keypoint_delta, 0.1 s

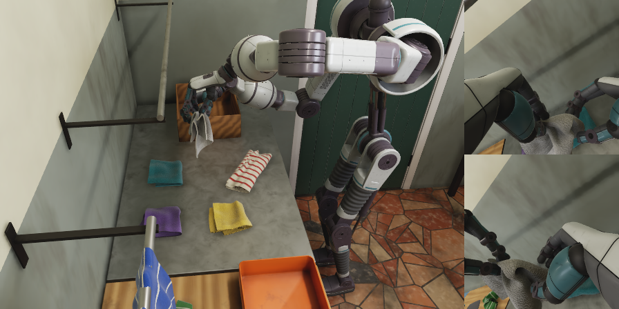R -147 847 1373, 1 31 -95, -100 -2 -2, 40, tips 22 27 153, 30 88 155, 6 88 155. L -139 772 1316, -24 97 -3, 96 24 11, 3, tips 12 -39 153, 29 -60 154, 6 -66 157. Base. Camera 1913, 0 60 80, 100 1 0

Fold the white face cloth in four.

R499500498507501500498501499t500500500i500500500m500500500 L500500500496499500505501501t512473491i500515493m500511494 B500500500
